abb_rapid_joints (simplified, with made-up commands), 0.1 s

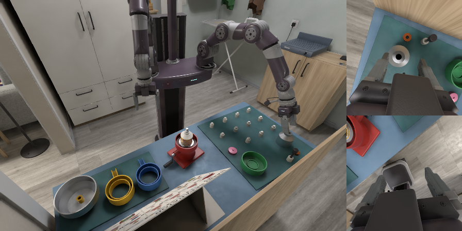R joints 13 -12 37 127 0 19 -1, 310 -243 211, 14 -3 -99, -21 -98 0, 94. L joints 23 43 25 71 1 15 -1, 586 413 132, 40 17 -90, 39 -92 0, 70. Torso joints 709. Base. Camera 1025 -317 740, -74 21 -64, 29 96 -1
T_ROB_R: MoveAbsJ [12.5,-11.9,37.0,127.3,0.1,19.1,-0.7], v10, fine, tool0;
T_ROB_R: g_MoveTo 94.0;
T_ROB_L: MoveAbsJ [23.2,43.0,25.1,70.8,1.0,15.1,-0.9], v10, fine, tool0;
T_ROB_L: g_MoveTo 70.1;
Set_torso [708.8];
Set_base [0.0,0.0,0.0];

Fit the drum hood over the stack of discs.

T_ROB_R: MoveAbsJ [12.6,-11.9,37.0,127.4,0.0,19.2,-0.6], v10, fine, tool0;
T_ROB_L: MoveAbsJ [24.5,47.3,24.5,67.3,0.4,14.3,-0.6], v200, fine, tool0;
